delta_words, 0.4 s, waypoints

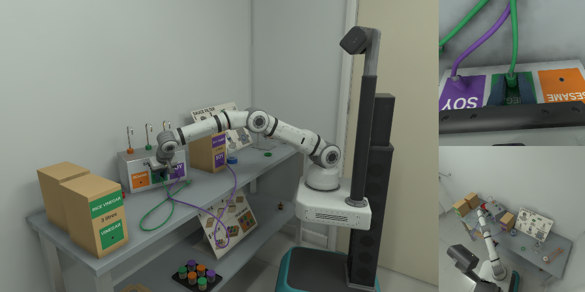R -278 498 1207, -28 85 44, -84 0 -54, 21. Base. Camera 1370, -1 29 96, 100 4 0

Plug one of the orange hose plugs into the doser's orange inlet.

R right 3 up 8 near 3 tipaway 0 open 13
